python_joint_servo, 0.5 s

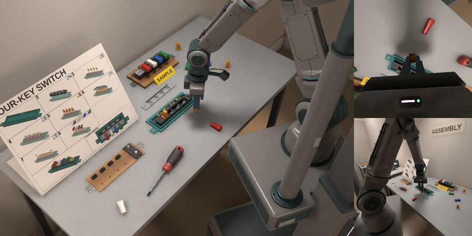R joints -17 27 27 126 -23 32 -3, 359 258 67, 0 0 -100, -91 42 0, 13. Torso joints 493. Base. Camera -538 646 1076, 63 -22 -75, -33 -95 1
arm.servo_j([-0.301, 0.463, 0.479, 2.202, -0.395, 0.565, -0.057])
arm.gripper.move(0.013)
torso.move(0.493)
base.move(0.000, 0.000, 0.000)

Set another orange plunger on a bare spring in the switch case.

arm.servo_j([-0.251, 0.598, 0.673, 2.012, -0.558, 0.723, -0.657])
arm.gripper.move(0.007)
